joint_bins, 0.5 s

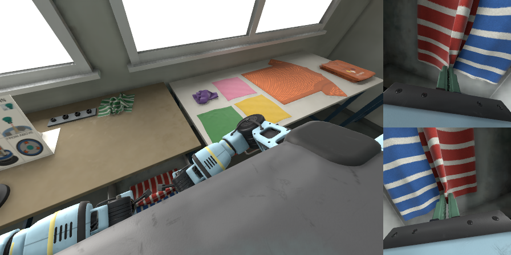R joints 75 22 -112 108 30 -70 16, 338 -57 709, 28 6 -96, 96 -2 28, 7. L joints 73 37 -109 113 28 -74 5, 344 165 710, 28 8 -96, -96 3 -28, 2. Torso joints 471. Base. Head -25 50. Camera 140 -32 1386, 58 -27 -77, -42 -91 0

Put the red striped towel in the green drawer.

126 128 127 129 125 127 130 11 126 128 127 129 125 127 130 7 128 128 128 128 128 128
